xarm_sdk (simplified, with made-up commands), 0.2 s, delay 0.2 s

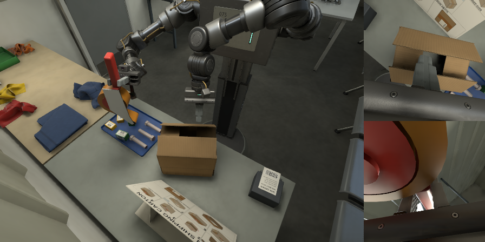R 660 -251 543, 80 37 47, -37 92 -9, 22. L 548 10 366, 38 15 -91, 38 -93 0, 0. Base. Camera 992 188 941, -55 -32 -78, -45 89 -4
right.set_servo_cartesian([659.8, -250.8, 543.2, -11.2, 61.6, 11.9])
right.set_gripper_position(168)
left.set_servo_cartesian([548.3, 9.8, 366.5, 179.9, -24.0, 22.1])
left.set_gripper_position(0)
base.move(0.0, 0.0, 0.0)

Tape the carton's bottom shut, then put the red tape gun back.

right.set_servo_cartesian([657.5, -247.4, 527.9, -11.7, 61.5, 11.5])
right.set_gripper_position(0)
left.set_servo_cartesian([546.2, 10.3, 354.1, 163.5, -14.7, 43.5])
left.set_gripper_position(193)
